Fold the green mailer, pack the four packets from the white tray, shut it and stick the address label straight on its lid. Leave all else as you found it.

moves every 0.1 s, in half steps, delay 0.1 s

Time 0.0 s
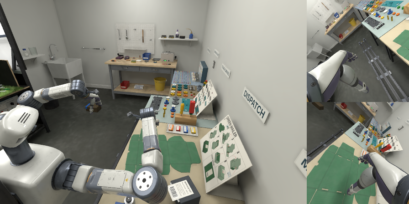C529 R492649428500600500519500598096t515488623i521606624m504606625r487607622l472604602e495619324 L399631468500600500481500402096t515512623i521394624m504394625r487393622l472396602e313605446

hold
R500498500 L500498500
R500492500e500492500 L500492500e500492500
R500484500e500484500 L500484500e500484500
R500476500e500474500 L500476500e500474500
R500470500e500468500 L500470500e500468500
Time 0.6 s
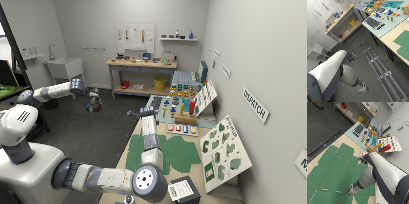C529 R493647428500600500519500598096t515488623i521606624m504606625r487607622l472604602e495618324 L399629468500600500481500402096t515512623i521394624m504394625r487393622l472396602e313604446

R500462500e500460500 L500460500e500460500
R500454500e500456500 L500454500e500456500
R500446500e499452502 L500446500e501452498
R500446500e500454503 L500446500e501452498
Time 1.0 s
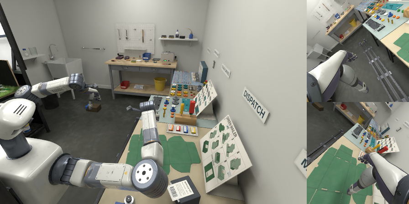C529 R493639428500600500519500598096t515488623i521606624m504606625r487607622l472604602e495610324 L399621468500600500481500402096t515512623i521394624m504394625r487393622l472396602e313596446

R500448500e500454500 L500448500e501452498
R500454500e500454500 L500454500e500454500
R500456500e500454500 L500456500e500456500
R500456500e500456500 L500456500e500456500
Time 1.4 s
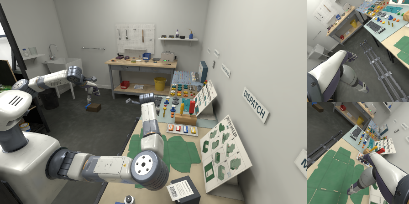C529 R493628428500600500519500598096t515488623i521606624m504606625r487607622l472604602e495601324 L399610468500600500481500402096t515512623i521394624m504394625r487393622l472396602e314587445

R500458500e500458500 L500458500e500456500
R500456500e500456500 L500456500e500456500
R500456500e500456500 L500458500e499456502
R500454500e500454500 L500454500e500454500
